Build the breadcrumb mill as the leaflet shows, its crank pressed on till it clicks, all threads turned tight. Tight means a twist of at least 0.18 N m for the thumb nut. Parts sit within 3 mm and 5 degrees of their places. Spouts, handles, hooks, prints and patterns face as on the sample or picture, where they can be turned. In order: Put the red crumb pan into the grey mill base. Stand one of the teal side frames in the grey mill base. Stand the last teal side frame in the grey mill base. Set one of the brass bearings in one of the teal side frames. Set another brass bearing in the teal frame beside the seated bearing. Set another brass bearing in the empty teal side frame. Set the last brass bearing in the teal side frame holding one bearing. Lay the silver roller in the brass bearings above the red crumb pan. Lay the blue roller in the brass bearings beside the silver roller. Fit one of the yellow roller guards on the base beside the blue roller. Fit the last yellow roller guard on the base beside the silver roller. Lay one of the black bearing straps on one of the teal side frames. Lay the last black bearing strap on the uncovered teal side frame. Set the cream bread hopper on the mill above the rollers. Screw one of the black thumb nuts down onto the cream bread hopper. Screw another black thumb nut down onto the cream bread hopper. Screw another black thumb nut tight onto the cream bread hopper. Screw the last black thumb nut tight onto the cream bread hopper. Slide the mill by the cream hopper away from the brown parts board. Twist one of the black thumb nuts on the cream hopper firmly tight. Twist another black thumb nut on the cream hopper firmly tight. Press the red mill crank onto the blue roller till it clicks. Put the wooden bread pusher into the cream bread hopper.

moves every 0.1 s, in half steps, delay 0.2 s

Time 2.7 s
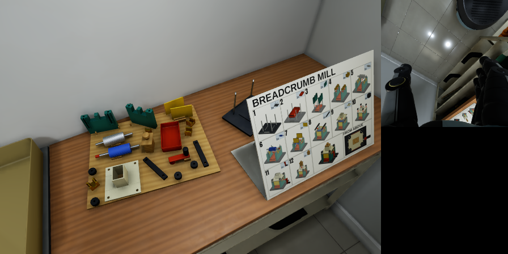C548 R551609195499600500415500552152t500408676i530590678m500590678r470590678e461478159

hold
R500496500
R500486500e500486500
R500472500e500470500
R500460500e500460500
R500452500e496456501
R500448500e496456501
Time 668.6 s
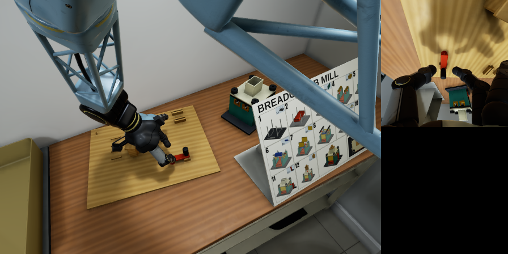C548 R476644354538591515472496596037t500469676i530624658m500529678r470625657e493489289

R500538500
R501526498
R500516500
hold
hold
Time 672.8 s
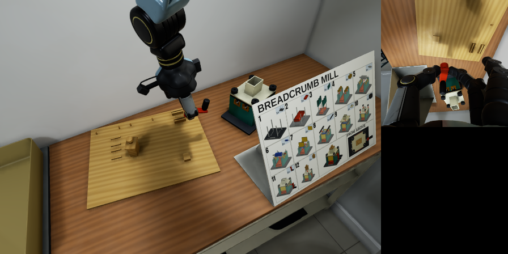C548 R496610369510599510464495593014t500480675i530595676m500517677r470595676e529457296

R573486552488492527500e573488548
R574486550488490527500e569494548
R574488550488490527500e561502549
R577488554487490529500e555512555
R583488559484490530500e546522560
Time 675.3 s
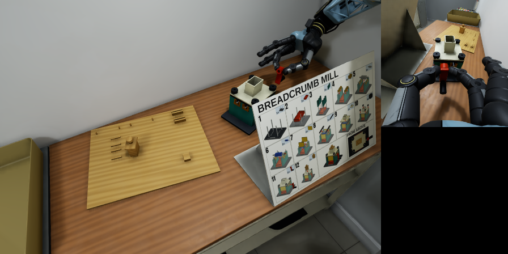C548 R584625430429540442436497577014t500480675i530595676m500517677r470595676e616537371

R486536487
R488518488500500500500
R492506492
R497502497
hold
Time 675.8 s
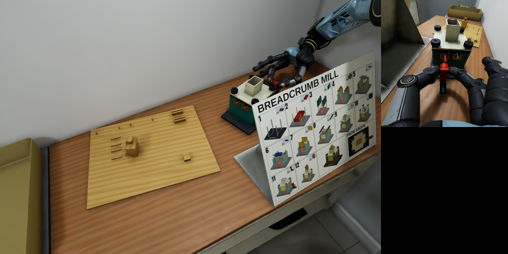C548 R581637427429540442436497577014t500480675i530595676m500517677r470595676e615546372

hold
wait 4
R498498499
R496498500502498496500
R493498501502498495500
R491498500502498495500
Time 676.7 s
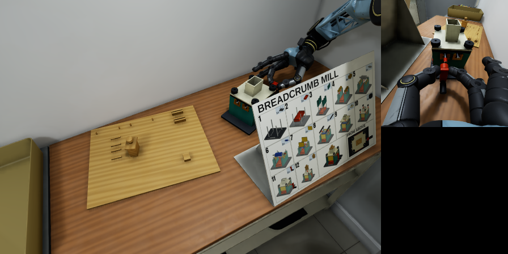C548 R580637427429540442436497577014t500480675i530595676m500517677r470595676e615545372

R494498499502496495500
R494496499502496495500
hold
hold
R498500499
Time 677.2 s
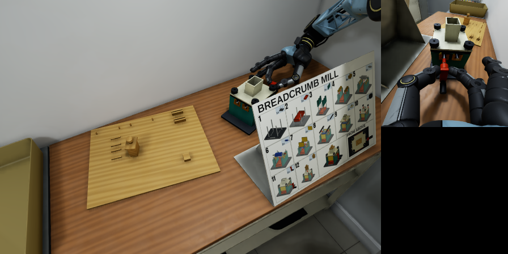C548 R578637427433545441434499575014t500480675i530595676m500517677r470595676e612542372

R495500496
R492498494
R492498492
R492500492
R492500492
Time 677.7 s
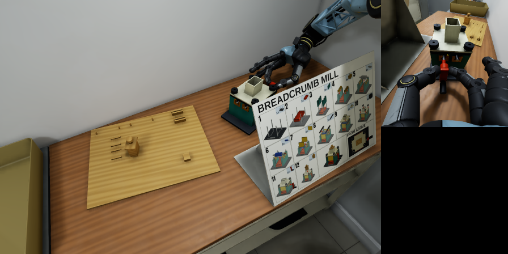C548 R578637427433545441434499575014t500480675i530595676m500517677r470595676e611541372

R491500491
R491500491
R491498491
R492498492
R492500492
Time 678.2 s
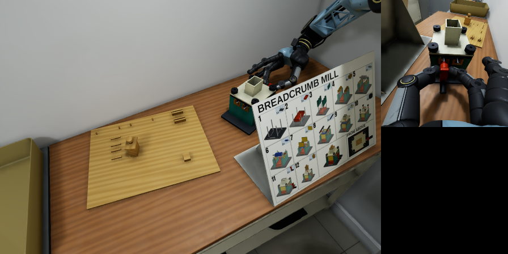C548 R575637424433545441434499575014t500480675i530595676m500517677r470595676e610538372

R492500492
R493498495
R500500500
hold
hold
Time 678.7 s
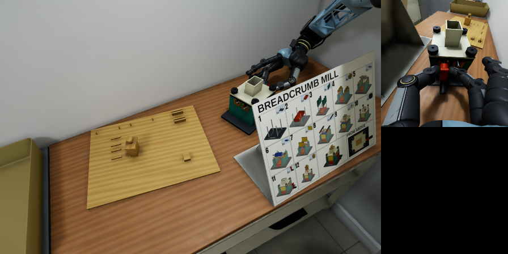C548 R574637423433546441434499575014t500480675i530595676m500517677r470595676e610535371

hold
hold
hold
R501498503
R503498503
R503498503
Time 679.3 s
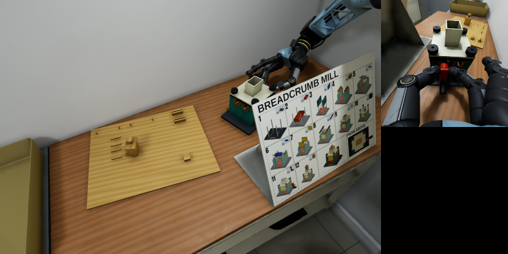C548 R574637423433545441434499575014t500480675i530595676m500517677r470595676e610536371

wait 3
Rt500515494m500477490
Rt500501500m500499500
Rt500499500m500501500
hold
Rt500500499
Rt500500499m500500499
Rt500496499i500502499m500505499r500502499
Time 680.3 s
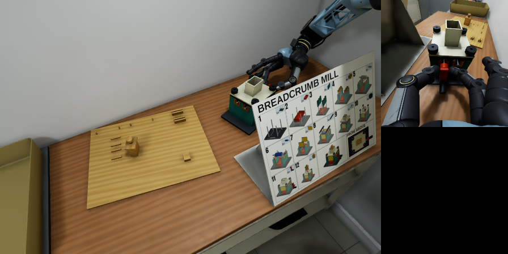C548 R574637424433545441434499575019t500477676i530595676m500519678r470595676e610537372

Rt500491500i500515492m500510500r500515492
Rt500487500i500517491m500512500r500519489
Rt500491501i500516490m500508501r500518489
Rt500496501i500515489r500515489
Ri500513490r500512491
Ri500509493r500509493
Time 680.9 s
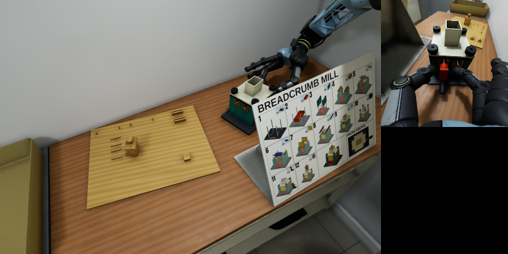C548 R574637424433545441434499575041t500466676i530612667m500531678r470613666e610537372

Ri500506496
hold
hold
R505496504
R511492509
R522484519r500500499
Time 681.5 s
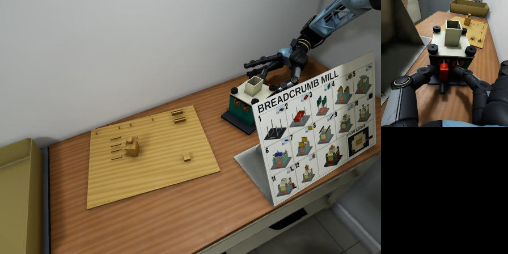C548 R574637424433545441434499575042t500466676i530625657m500531678r470624657e610537372

R532476527
R533454530r500501499
R525428522r500505496
R510412511501498498500r500505496
R494412499r500503497
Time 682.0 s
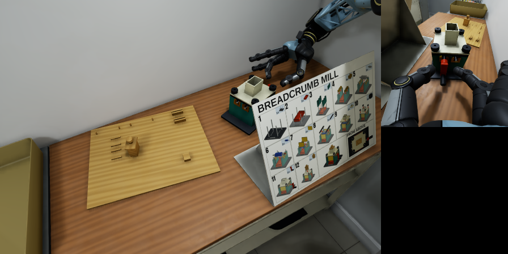C548 R581631429433546441434499575042t500466676i530625657m500531678r470621661e613539371

R466426487504494495500
R436444472509488491500
R404464460515484485500r500503497e420394478
R384486451519482482500e404396471
R376498445521480483500e401408467
